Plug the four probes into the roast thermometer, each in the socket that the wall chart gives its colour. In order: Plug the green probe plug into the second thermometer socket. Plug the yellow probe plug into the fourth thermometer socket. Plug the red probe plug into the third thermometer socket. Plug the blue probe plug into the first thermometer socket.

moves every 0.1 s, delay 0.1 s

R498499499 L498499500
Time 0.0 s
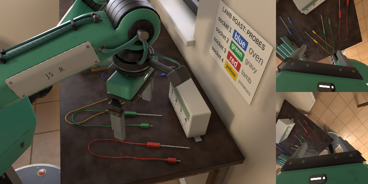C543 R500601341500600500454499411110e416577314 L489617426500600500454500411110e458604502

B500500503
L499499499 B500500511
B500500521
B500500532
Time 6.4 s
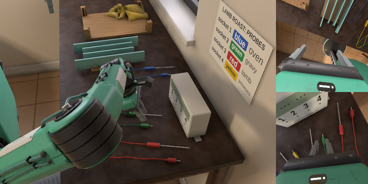C543 R507673404542591497493500400024e479588320 L411617508500600500538500408110e332604533

R501516495500501500500
R501519495e511513501
R500517497e513516500
R500514498e511515500
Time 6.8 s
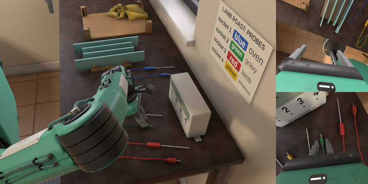C543 R508681403542591496492500400024e481591320 L411617508500600500538500408110e332604533

R499509498500501500500e507510501
R499505499
hold
hold
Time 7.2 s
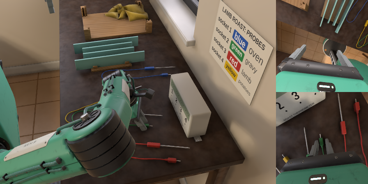C543 R508684403542591496491500400024e485596320 L411617508500600500538500408110e332604533

R500499499501500500476
hold
hold
hold
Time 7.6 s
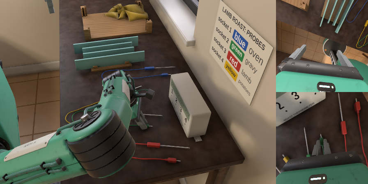C543 R508684403542591496491500400012e485596320 L411617508500600500538500408110e332604533

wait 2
R499495499500499500500
R500490499500498500500
R503482503500495500500
R508478508500492500500
R517482518500489499500
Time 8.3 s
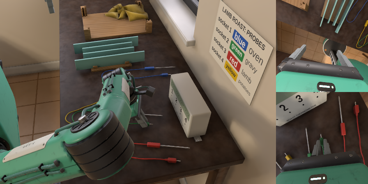C543 R509679404542591498496500400012e484595318 L411617508500600500538500408110e332604533

R526489526500488499500e505505514
R530496529500488500500e507508518
R529499526500488500500e509511516
R525500518501490499500
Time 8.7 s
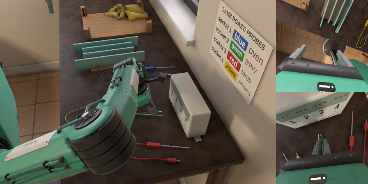C543 R518675413542591504511499401012e485597323 L411617508500600500538500408110e332604533

R519500510501494499500
R513500504501497499500
R508500502
R505500500
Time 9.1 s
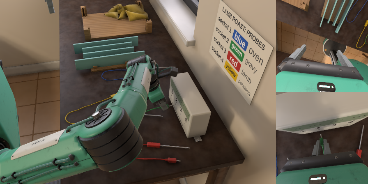C543 R527676419542591509521500402012e488601325 L411617508500600500538500408110e332604533

R503499500
R501499499
hold
hold
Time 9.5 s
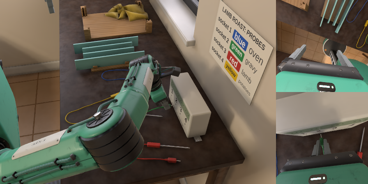C543 R529676420542590509521500402012e489601326 L411617508500600500538500408110e332604533

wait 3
R501499500
R502499501
R502499501
R502499500
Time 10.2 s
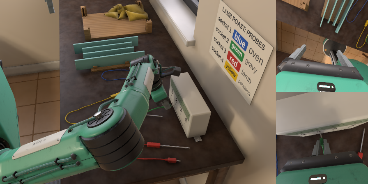C543 R529676420542590509521500402012e489602326 L411617508500600500538500408110e332604533

R503499500
R504499500
R505499500
R506499500
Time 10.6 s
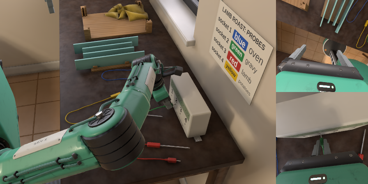C543 R531676421542590509522500402012e489602327 L411617508500600500538500408110e332604533

R508499499
R508499500
R509499500500500499500
R510499500
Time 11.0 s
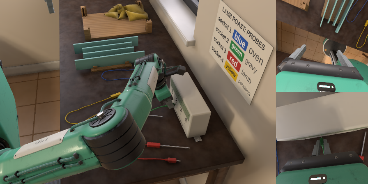C543 R533676421541591509522500402012e490603328 L410617508500600500538500408110e332604533

Re500500504
hold
R503499498
R500499497
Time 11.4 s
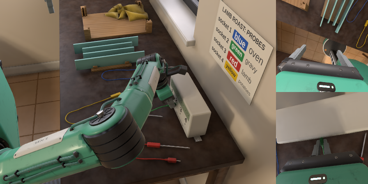C543 R534676422541591509522500402012e490603329 L410617508500600500538500408110e332604533

R499499497
R498499497
hold
R498499497
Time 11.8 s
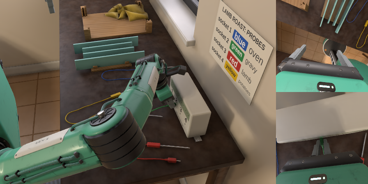C543 R534676422542590510522500402012e490603328 L411617508500600500538500408110e332604533

hold
hold
R498499497500500501514
hold
hold
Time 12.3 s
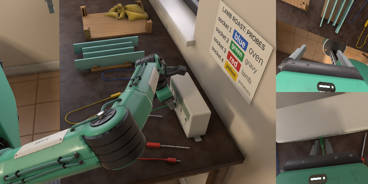C543 R533676421541590510522501403026e490603327 L411617508500600500538500408110e332604533

hold
hold
hold
hold
R496493498500500499497
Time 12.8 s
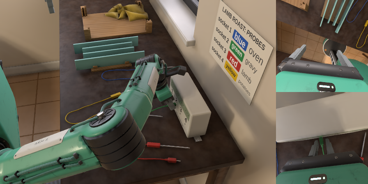C543 R533676421541591510522500402026e490603327 L411617508500600500538500408110e332604533

R490487499500500499497
R478483504500498500500
R466484510500496500500e492487506
R457490519500494500500e492487513
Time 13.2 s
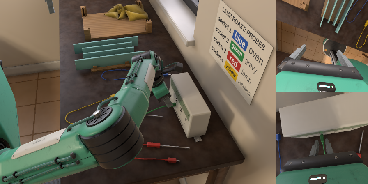C543 R529672422542590510523500403023e488600327 L411617508500600500538500408110e332604533

R452496524500492500500e494490519
R452501526500490501500e495493521
R456503524500489501500
R465509518500490500500
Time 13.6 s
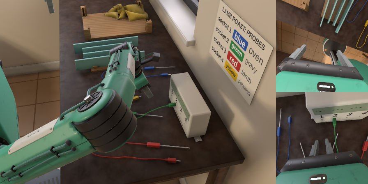C543 R510670432540590514534500406023e485595334 L410617508500600500538500408110e332604533

R475515512500491500500
R487514506500493501500
R495511502500495501500
R499505499500497500500
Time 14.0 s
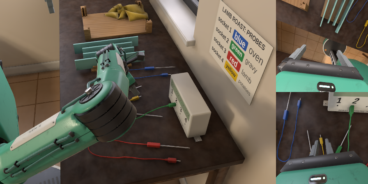C543 R499675438538591519546499411023e485596339 L411617508500600500538500408110e332604533

hold
R500499499
hold
hold
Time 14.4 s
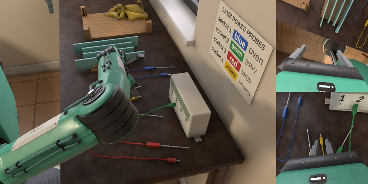C543 R499676438537591520549499413023e486597339 L410617508500600500538500408110e332604533

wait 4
R499502500
R500506500500501500500
R500511501
R500514501501501500500e502504507
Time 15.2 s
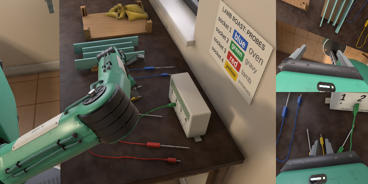C543 R499678439537591520548499412023e486598340 L410617508500600500538500408110e332604533

R499513500
R499509499500501500500
R499506498
R500504499
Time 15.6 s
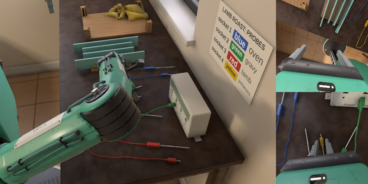C543 R499683439537591520547500412023e487599342 L411617508500600500538500408110e332604533

hold
hold
R499499499500500500477
hold
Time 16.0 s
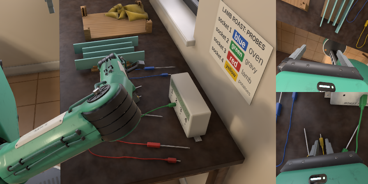C543 R499685439537591519547500412023e487600342 L411617508500600500538500408110e332604533

hold
hold
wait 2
R500494499
R500488498
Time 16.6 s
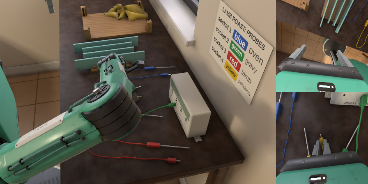C543 R499684439537591519547499412012e487600342 L411617508500600500538500408110e332604533

R500479497
R502473495500501500500
R507472489500503500500e494489487
R512475481500505500500
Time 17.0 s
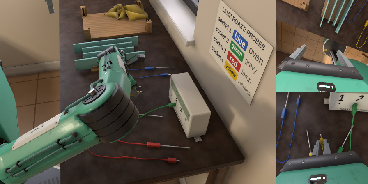C543 R500674437538591519545500411012e485596338 L411617508500600500538500408110e332604533

R519484470500505499500
R525493462500505499500
R529499457500506500500e502505463
R529500456500507500500e500505463
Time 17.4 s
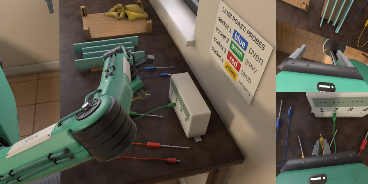C543 R508670425539590516539499408012e485596328 L411617508500600500538500408110e332604533

R529499456500507500500e499506463
R528499456500506500500e499508464
R528499458500506500500e498509467
R526501461500506499500e498510471
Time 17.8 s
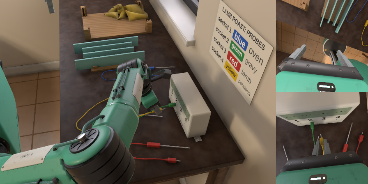C543 R521670406540591513530500405012e484598311 L411617508500600500538500408110e332604533

R522506468500505499500e499510479
R517510479500504500500
R514512490500504500500
R511512498
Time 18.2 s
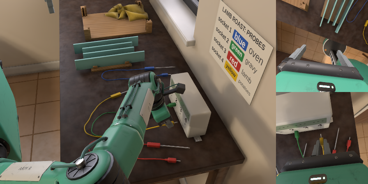C543 R530673395541590510523500403012e484602301 L411617508500600500538500408110e332604533

R508507501
R507502501
R505499500
R503499500
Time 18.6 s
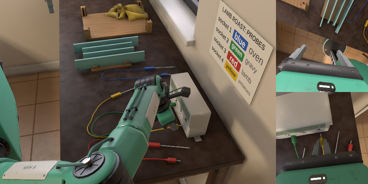C543 R534676395542590509522500402012e486604303 L411617508500600500538500408110e332604533

hold
hold
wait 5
R501499500
R502499501
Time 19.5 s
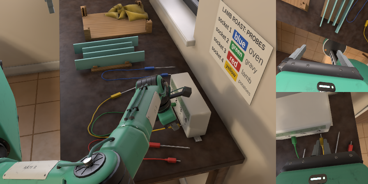C543 R534676395542590509522500402012e486604303 L411617508500600500538500408110e332604533

R503499501
R503499501
R503499500
R504499500
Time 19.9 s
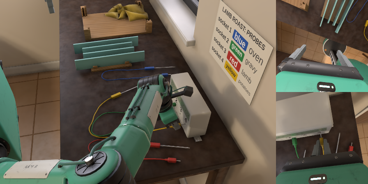C543 R536676396542590509522500402012e486605304 L411617508500600500538500408110e332604533

R505499500
R506499501
R508499500
R508499500
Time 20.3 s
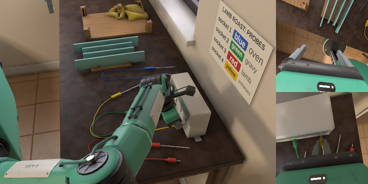C543 R538676397541591509522500403012e487606305 L410617508500600500538500408110e332604533

R509499500e501498506
R510499501e501498507
R510499501
hold
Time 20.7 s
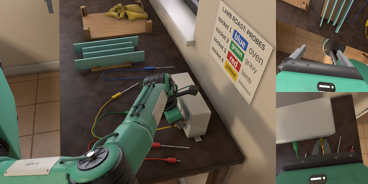C543 R539676397540591509522500402012e487605306 L410617508500600500538500408110e332604533

R503499499
R501499498
R499499498
R498499498
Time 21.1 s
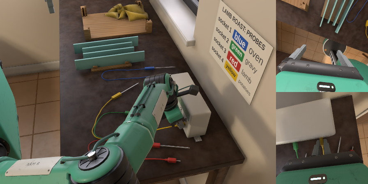C543 R539676397541591509522500403012e487605306 L411617508500600500538500408110e332604533

hold
hold
hold
R498499498500500500514
hold
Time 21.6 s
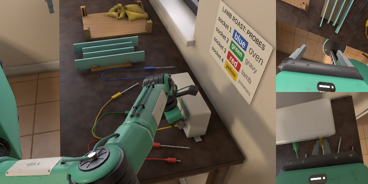C543 R539676397542590510522500403012e487605306 L411617508500600500538500408110e332604533

hold
hold
hold
hold
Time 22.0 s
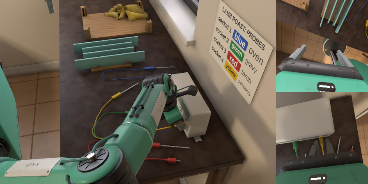C543 R539676397542590509522500402026e487605305 L411617508500600500538500408110e332604533

hold
R497494498500500500497
R494489496500501500497
R489484488500503500500
R486482477500505500500
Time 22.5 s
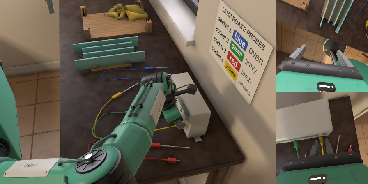C543 R537672395542590508520500402023e485603303 L411617508500600500538500408110e332604533

R486487463500508500500
R488495453500510500500e490511461
R490501450500512500500e490517460
R492505454500512501500
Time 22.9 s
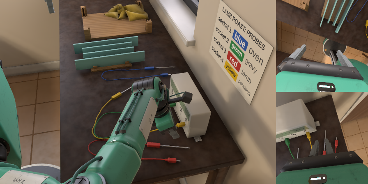C543 R531669377543590503507500400023e480606287 L411617508500600500538500408110e332604533

R493511465500512501500e495516477
R495515477499511500500e502517487
R498514488499509500500e505512497
R499510496500506500500
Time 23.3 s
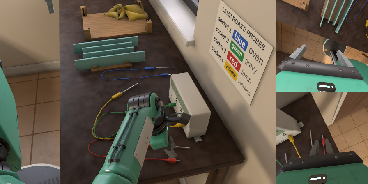C543 R529675367542590496491500400023e479613280 L411617508500600500538500408110e332604533

R499505499500503500500
hold
hold
hold
hold
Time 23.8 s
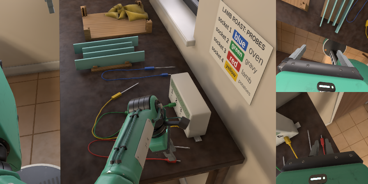C543 R529676367542591495489500401023e479613281 L411617508500600500538500408110e332604533

hold
hold
R499499500
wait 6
R499502500
R499506500
R499511499
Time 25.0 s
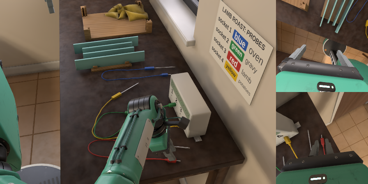C543 R529677367542590495489500401023e480613281 L411617508500600500538500408110e332604533

R499514499
R499513499
R499510500
R499506500
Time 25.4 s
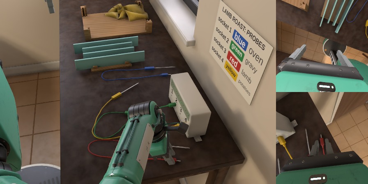C543 R529683367542591495489500401023e481615281 L411617508500600500538500408110e332604533

R499503500
R499501499
hold
hold
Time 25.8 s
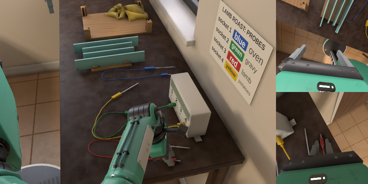C543 R529684367542591495489500401023e481616281 L411617508500600500538500408110e332604533

R500499500500500500477
hold
hold
R499499499
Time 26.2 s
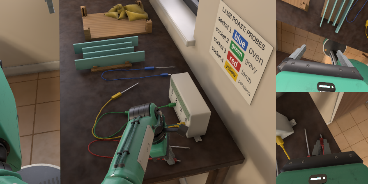C543 R529684367542591495489500401012e481616281 L411617508500600500538500408110e332604533

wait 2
R499495499
R499489500
R499481501500498500500e496492500
R499475503500497500500e495489501
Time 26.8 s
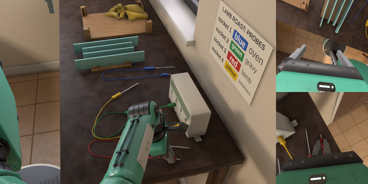C543 R529681367542591495489500401012e481616281 L411617508500600500538500408110e332604533

R499472510500495500500
R498475520500494500500
R497483533500493500500
R496492542500492500500e512488534
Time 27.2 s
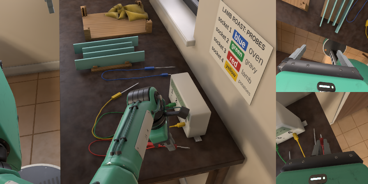C543 R529670375542591499498500400012e481610287 L411617508500600500538500408110e332604533

R496497548500491499500e513489539
R496499549501491499500e513492540
R495500548501491500500e512495539
R496501544501492500500e511498537
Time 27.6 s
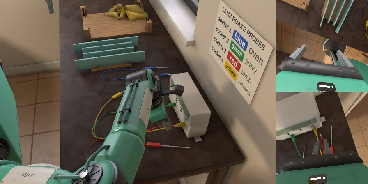C543 R528670394542590503509499400012e485606299 L411617508500600500538500408110e332604533

R498506533500492500500e509502528
R501510523500493499500
R505512512501495499500
R509511505501497500500
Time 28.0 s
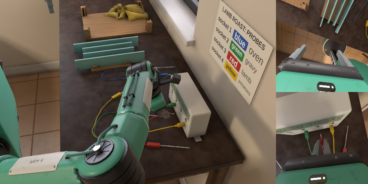C543 R527673407542590508520499402012e489606311 L411617508500600500538500408110e332604533

R509507501
R507502500
R505499500
R503499500
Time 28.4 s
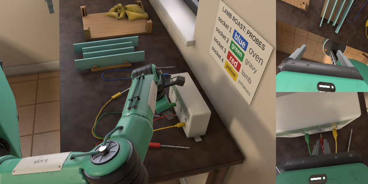C543 R531676408542590509521500402012e491609313 L411617508500600500538500408110e332604533

R501499499
hold
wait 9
R500499499
R502499500
